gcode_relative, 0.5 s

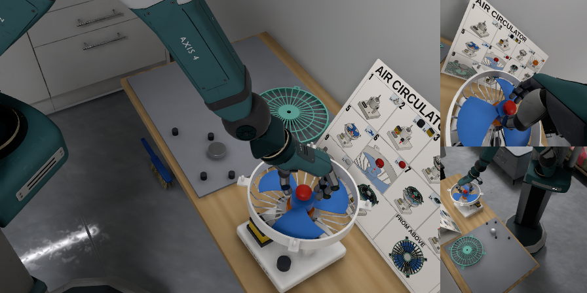R 302 -487 193, 0 0 -100, 42 -91 0, 40, tips 15 19 124, 21 74 126, 4 75 126. Base. Camera -249 -594 926, 59 30 -75, 45 -89 -1

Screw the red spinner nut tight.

G91 G1 X11.6 Y-9.8 Z-0.1 A-0.3 B-0.1 C1.1 S40.4
